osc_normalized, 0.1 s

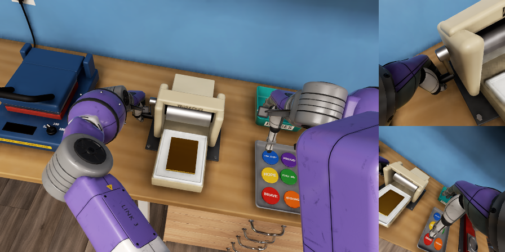R 491 65 292, 0 0 -100, 100 0 0, 96, tips 15 -12 123, 21 106 124, 4 106 125, -13 107 122. L 650 403 37, 0 -17 -99, -100 1 0, 0, tips 15 -39 123, 16 -55 124, 6 -45 68, -10 -40 63. Camera 54 255 820, 60 -1 -80, 13 -99 11

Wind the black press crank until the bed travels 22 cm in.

[0.000, 0.000, 0.000, 0.000, 0.000, 0.000, -1.00, 0.000, 0.000, 0.000, 0.000, 0.000, 0.000, 0.000, 0.000, 0.000, 0.000, 0.000, 0.000, 0.094, 0.000, 0.040, 0.000, 0.000, 0.000, 1.00, 0.000, 0.000, 0.000, 0.000, 0.000, 0.000, 0.000, 0.000, -0.007, 0.000, 0.000, 0.000]
